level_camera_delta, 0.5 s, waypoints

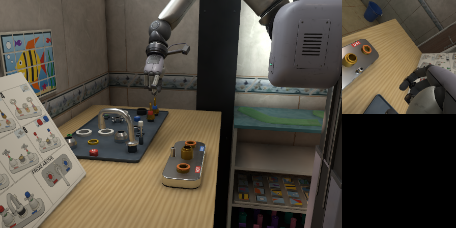R -39 218 908, 0 100 0, -19 0 -98, 21, tips 13 16 90, 14 63 91, 5 36 62, -8 33 55. Base. Camera 396, 0 29 96, 100 -1 0

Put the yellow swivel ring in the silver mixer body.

R341521537500543501500i500500500m500500500r500500500 B500500500
